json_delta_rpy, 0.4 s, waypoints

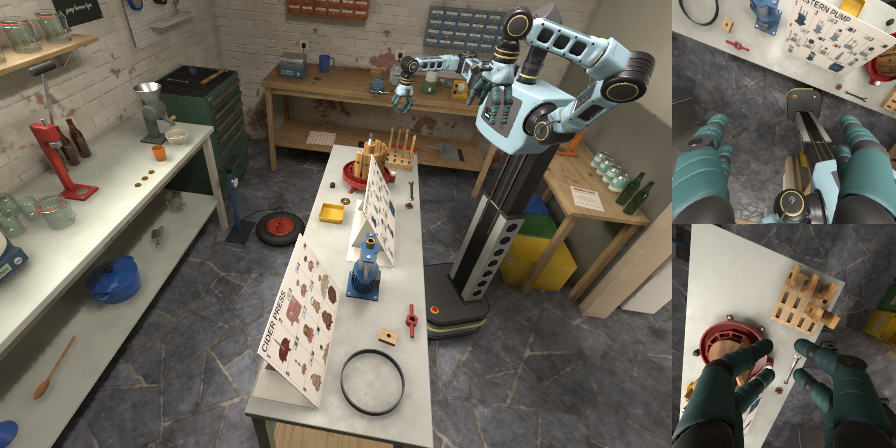R 310 -480 331, 1 0 -100, -100 -2 -1, 21, tips 19 -19 131, 19 18 131, -19 18 131, -19 -18 131. L 367 257 646, 0 0 -100, 0 -100 0, 112, tips 19 66 131, 19 -66 131, -19 -66 131, -19 66 131. Base. Camera 1007 1108 1022, -18 -73 -66, -98 20 6

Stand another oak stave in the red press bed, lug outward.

{"right": {"position": {"x": -90.8, "y": -70.0, "z": -60.6}, "rotation": {"roll": -0.1, "pitch": 0.9, "yaw": -17.1}, "thumb": {"thumb_x": 0.0, "thumb_y": 0.6, "thumb_z": 0.1}, "index": {"index_x": 0.0, "index_y": 0.1, "index_z": 0.0}, "middle": {"middle_x": 0.0, "middle_y": 0.4, "middle_z": -0.1}, "ring": {"ring_x": 0.0, "ring_y": 0.3, "ring_z": -0.1}}, "left": {"position": {"x": 0.2, "y": 0.0, "z": -0.1}, "rotation": {"roll": 0.0, "pitch": -0.1, "yaw": 0.0}, "ring": {"ring_x": 0.0, "ring_y": 0.1, "ring_z": 0.0}}, "base": {"forward": -0.2, "left": -0.1, "turn_left": 0.0}}
